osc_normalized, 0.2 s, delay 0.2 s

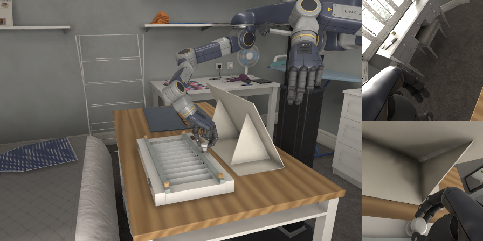R 447 34 80, 0 -1 -100, -81 59 -1, 21, tips 15 28 124, 24 64 125, 6 64 125, -10 41 57, -21 40 52. L 399 379 326, 0 0 -100, -70 -71 0, 21, tips 14 -29 124, 24 -65 126, 6 -65 125, -10 -40 66, -21 -39 60. Base. Camera 966 837 490, -44 -84 -31, -88 47 -2

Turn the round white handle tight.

[0.005, 0.000, 0.000, -0.006, -0.009, -0.539, 0.86, 0.000, 0.000, 0.000, -0.003, -0.006, 0.000, 0.000, 0.000, 0.000, 0.000, 0.000, 0.000, -0.003, 0.006, -0.002, 0.000, 0.000, 0.000, 0.000, 0.000, 0.000, 0.55, 0.000, 0.000, 0.000, 0.000, 0.000, 0.000, 0.000, 0.000, 0.000, 0.000, 0.000, 0.000, 0.000, 0.000, 0.000, 0.000, 0.000, 0.000]
